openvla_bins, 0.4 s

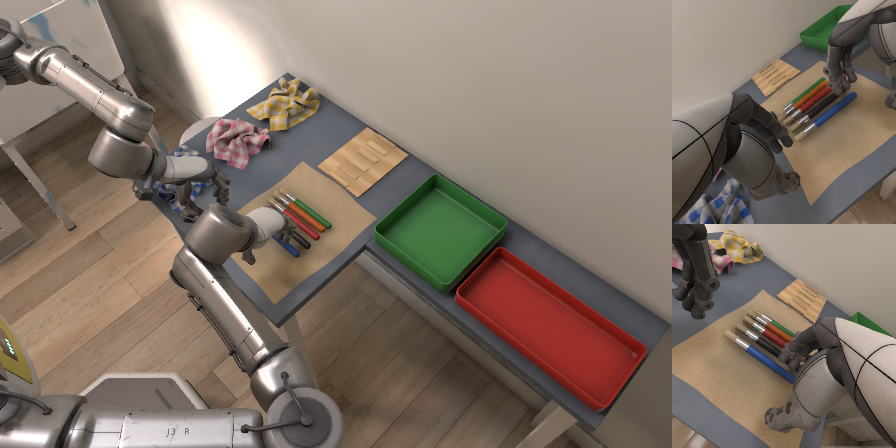R -149 43 1064, -7 53 85, 62 -64 45, 63, tips 12 12 134, 25 91 136, 6 90 135, -11 90 131. L -269 -39 1110, 14 65 75, -83 49 -27, 34, tips 14 -26 134, 25 -75 136, 6 -76 135, -11 -76 131. Base. Camera 968, -7 -56 -83

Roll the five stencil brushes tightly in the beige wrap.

131 139 124 134 128 120 122 129 132 128 128 123 128 128 123 128 128 124 128 137 144 135 128 128 128 80 128 127 128 128 128 128 128 129 128 128 128 128 128 128 128
